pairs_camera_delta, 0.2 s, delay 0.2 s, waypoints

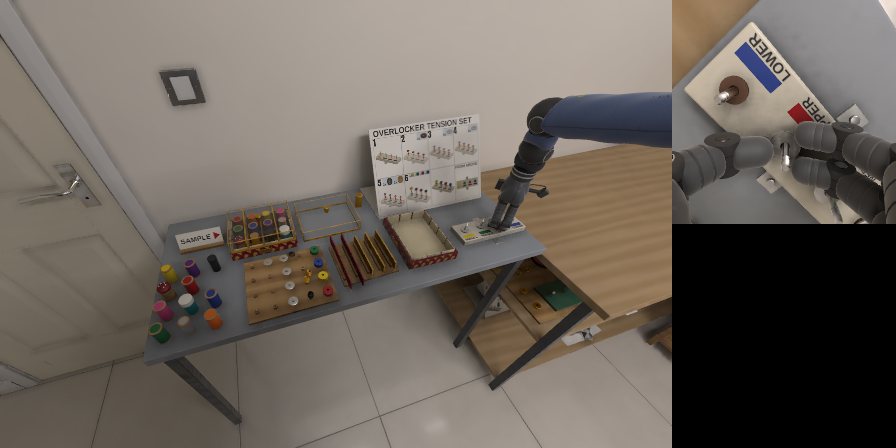R 534 -9 922, 0 72 69, -46 62 -64, 14, tips 0 -20 159, 15 17 160, -15 17 160. Base. Head 4 43. Camera 659, -1 -73 -69

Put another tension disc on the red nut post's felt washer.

position x=+0 y=-1 z=-1 rotation rx=-0.2 ry=+0.1 rz=-0.1 grip=-14 thumb thumb_x=+0 thumb_y=+2 thumb_z=-1 index index_x=+0 index_y=-3 index_z=-1 middle middle_x=+0 middle_y=-3 middle_z=-1 | base forward=+0 left=+0 turn_left=+0.0 | head pan=-0.1 tilt=+0.0
